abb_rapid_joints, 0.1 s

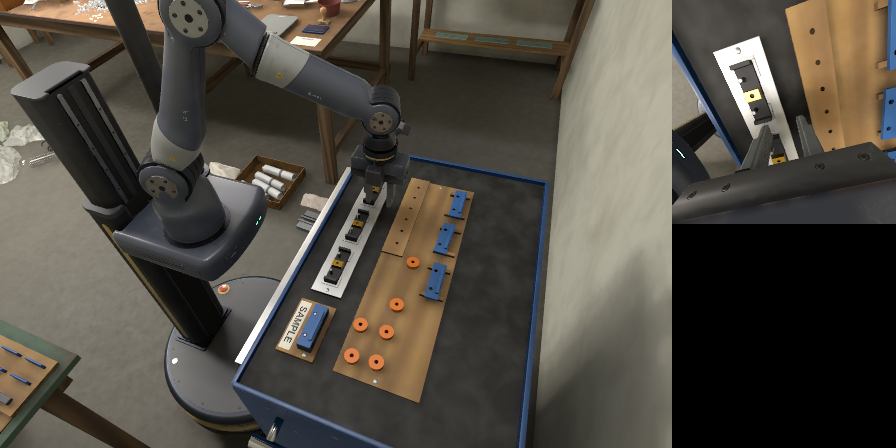R joints -19 32 87 0 61 108, 484 144 44, 0 0 -100, 100 1 0, 36. Torso joints 541. Base. Camera 679 -470 678, -30 60 -74, 92 38 -7
MoveAbsJ [-18.6,31.9,87.1,0.3,60.9,108.1], vmax, fine, tool0;
g_MoveTo 36.3;
Set_torso [541.0];
Set_base [0.0,0.0,0.0];

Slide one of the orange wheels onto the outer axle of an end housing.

MoveAbsJ [-11.5,33.3,84.9,0.1,61.8,101.1], vmax, fine, tool0;
Set_base [-0.1,0.0,0.0];
